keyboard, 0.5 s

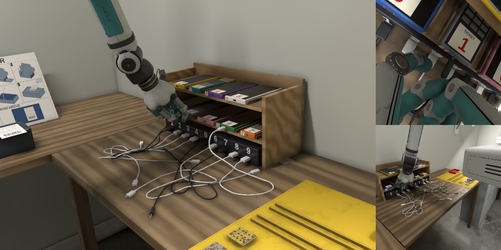R -58 379 1099, 47 84 27, 39 8 -92, 24, tips 0 -26 146, -21 7 91, 11 16 146, 15 0 115, 10 -8 116. Base. Camera 459, -2 34 94, 100 7 0

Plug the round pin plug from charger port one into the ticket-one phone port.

> z19 thumb 0 -8 -4 middle 2 3 1
